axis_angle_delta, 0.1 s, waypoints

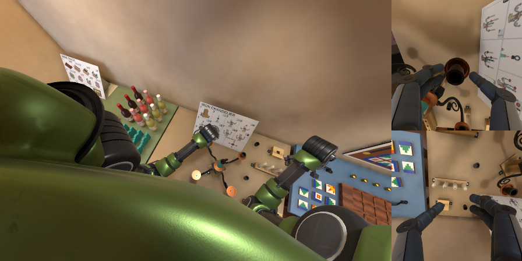R 403 -399 1142, -1 4 -100, -21 98 4, 48, tips 0 -33 145, 12 32 147, -12 32 147. L 400 53 1012, -9 2 -100, 98 -17 -9, 47, tips 0 32 146, 12 -32 147, -12 -32 147. Base. Camera 88 22 1828, 39 16 -91, 38 -92 0

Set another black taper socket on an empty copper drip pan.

right position: 2.3 1.2 -3.2; gripper: 4.8; thumb: 0.0 -0.1 0.0; index: 0.0 0.0 0.0; middle: 0.0 0.0 0.0
left position: 0.0 0.5 2.9; gripper: 4.8; thumb: 0.0 0.0 0.0; index: 0.0 0.0 0.0; middle: 0.0 0.0 0.0
base: 0.0 0.0 0.0
